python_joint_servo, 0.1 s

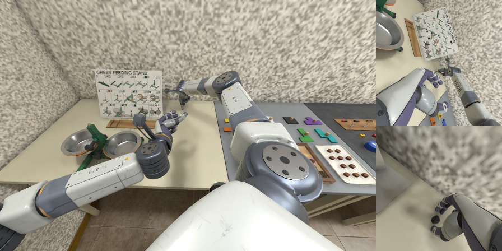R joints 88 52 -120 49 74 -43 65, 663 -606 870, 0 0 -100, 65 -76 0, 38, tips 15 20 124, 24 73 126, 7 73 125, -10 40 66, -21 39 59. L joints 76 -6 -93 107 5 -61 -169, 396 -322 1106, 4 -100 2, -89 -3 45, 45, tips 15 -16 124, 24 -77 126, 6 -77 125, -10 -40 66, -22 -39 59. Torso joints 710. Base. Head -47 44. Camera 106 -60 1425, 49 -53 -69, -74 -68 0
right.servo_j([1.528, 0.903, -2.092, 0.852, 1.291, -0.742, 1.136])
right.gripper.move(0.038)
right.move_thumb(0.015, 0.020, 0.124)
right.move_index(0.024, 0.073, 0.126)
right.move_middle(0.007, 0.073, 0.125)
right.move_ring(-0.010, 0.040, 0.066)
right.move_little(-0.021, 0.039, 0.059)
left.servo_j([1.330, -0.102, -1.628, 1.870, 0.085, -1.065, -2.946])
left.gripper.move(0.045)
left.move_thumb(0.015, -0.016, 0.124)
left.move_index(0.024, -0.077, 0.126)
left.move_middle(0.006, -0.077, 0.125)
left.move_ring(-0.010, -0.040, 0.066)
left.move_little(-0.022, -0.039, 0.059)
torso.move(0.710)
base.move(0.000, 0.000, 0.000)
head.move(-0.826, 0.768)

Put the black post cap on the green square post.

right.servo_j([1.523, 0.903, -2.092, 0.854, 1.287, -0.738, 1.143])
left.move_index(0.023, -0.076, 0.126)
left.move_middle(0.006, -0.076, 0.125)
left.move_little(-0.021, -0.039, 0.059)
